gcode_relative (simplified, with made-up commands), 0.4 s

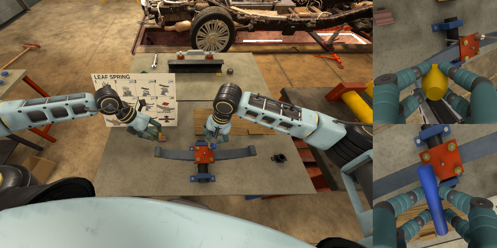R 406 -44 263, 0 0 -100, 14 99 0, 12, tips 17 -18 131, 19 10 130, -19 18 131, -19 -10 130. L 365 193 268, 6 -47 -88, -2 -88 47, 6, tips 18 11 130, 19 -11 129, -19 -11 130, -19 11 129. Base. Head 12 57. Camera 123 14 774, 53 11 -84, 20 -98 0

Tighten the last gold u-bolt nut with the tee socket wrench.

T1 G91 G1 X-0.9 Y-0.1 Z-0.1 A0.0 B-0.4 C3.4 S0.4
T1 M100 (thumb) 1.1 -0.3 0.1
T1 M100 (middle) -1.0 -0.4 0.1
T2 G91 G1 X0.0 Y-2.9 Z-0.7 A0.0 B0.0 C0.0 S0.0
